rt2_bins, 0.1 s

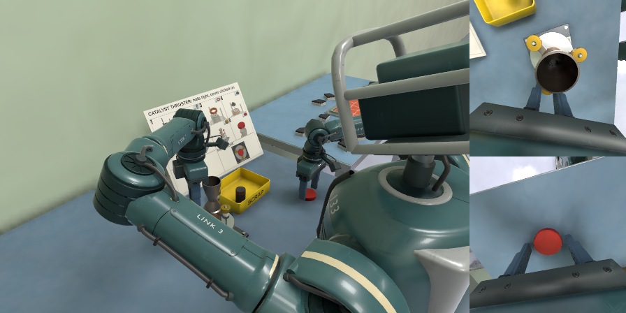R 356 -346 24, 0 0 -100, 0 100 0, 68. L 485 36 153, 0 1 -100, -87 49 0, 22. Base. Camera -29 497 672, 55 -67 -50, -77 -64 0

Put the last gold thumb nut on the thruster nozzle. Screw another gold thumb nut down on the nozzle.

0 128 128 126 128 128 128 96 128 128 126 128 128 128 226 128 128 128
